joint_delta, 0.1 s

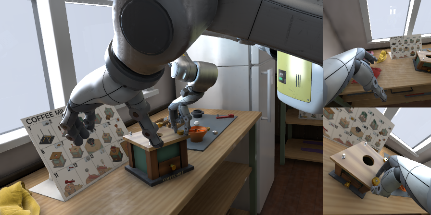R joints 99 40 -105 124 -109 92 -25, 456 -140 155, -1 0 -100, 65 -76 0, 19, tips 15 26 134, 16 76 135, 7 47 80, -11 43 71. L joints 22 80 0 105 110 -67 12, 582 419 342, -9 -51 -86, -94 33 -10, 104, tips 9 10 133, 25 -112 135, 6 -113 135, -11 -113 131. Torso joints 752. Base. Camera 514 845 473, 0 -97 -23, -100 2 -8

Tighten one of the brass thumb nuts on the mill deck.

R533554460593346391319500t500500501i500500500m500500500r500500500 L502501500500500499501500 T499 B500500500
